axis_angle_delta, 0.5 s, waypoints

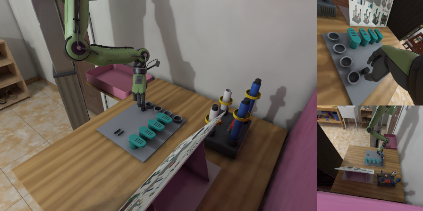R 216 -390 67, 5 8 -100, -49 -87 -9, 33, tips 15 23 124, 24 71 126, 6 71 126, -10 40 66. Base. Camera -30 -1159 662, 31 73 -61, 92 -39 0

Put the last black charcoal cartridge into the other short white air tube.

position: 0.0 0.0 -1.9; rotation: 0.00 0.05 -1.00 5.1; gripper: 3.3; thumb: 0.0 0.0 0.0; index: 0.0 0.0 0.0; middle: 0.0 0.0 0.0; ring: 0.0 0.0 -0.1
base: 0.0 0.0 0.0
